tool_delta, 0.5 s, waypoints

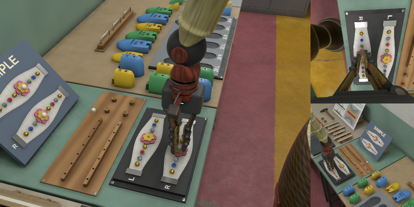R 63 607 612, -1 100 0, -96 -1 28, 11. Camera 651, 0 62 79, 100 0 0

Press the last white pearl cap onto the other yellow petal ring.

R500500498500500500514
